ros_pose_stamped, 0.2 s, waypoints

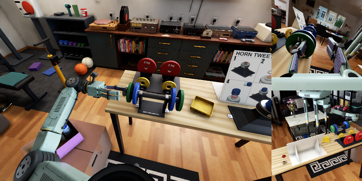R 645 -66 948, -49 -87 0, -82 47 34, 66. Base. Camera 234 -24 1351, 69 -21 -70, -30 -96 0
pose: {position: {x: 0.6448, y: -0.0661, z: 0.9484}, orientation: {x: 0.455, y: -0.541, z: 0.246, w: 0.663}}
gripper: {position: 0.0657}
base: {forward: 0.0000, left: 0.0000, turn_left: 0.000}

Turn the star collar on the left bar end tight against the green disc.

pose: {position: {x: 0.6410, y: -0.0645, z: 0.9498}, orientation: {x: 0.562, y: -0.429, z: 0.093, w: 0.701}}
base: {forward: -0.0001, left: -0.0001, turn_left: 0.000}
